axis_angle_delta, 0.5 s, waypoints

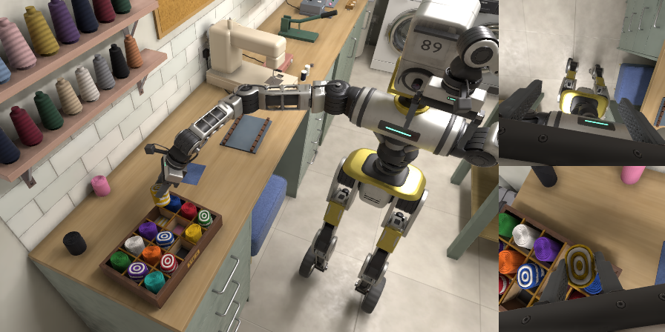R 559 -573 151, 38 -37 -85, -70 -71 0, 37. L 267 83 482, 0 0 -100, 0 -100 0, 110. Base. Camera 1021 54 993, -60 -37 -71, -54 84 1

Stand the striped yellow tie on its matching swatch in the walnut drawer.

right position: 3.5 1.7 -0.8; rotation: -0.34 -0.14 0.93 3.1; gripper: 3.7
left position: 0.0 0.0 0.0
